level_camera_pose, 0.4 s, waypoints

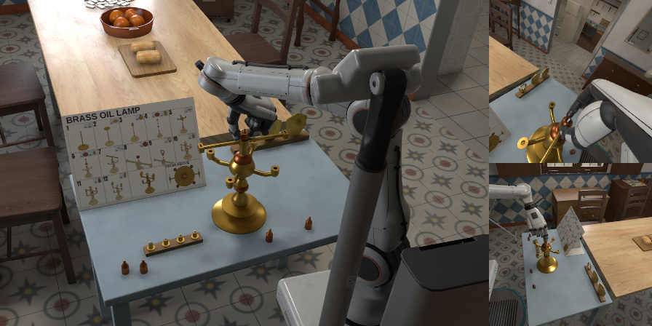R 49 905 1298, -10 98 16, 85 0 52, 13, tips 23 42 176, 22 88 178, 10 64 89, -15 61 80, -31 60 72. Camera 1975, 3 62 79, 100 -5 0
R512726574490598516585500552013t500500500i500500500m500500500r500500500l500500500

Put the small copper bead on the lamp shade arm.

R513725573490598516585501552016t500497500i500503500l501499501
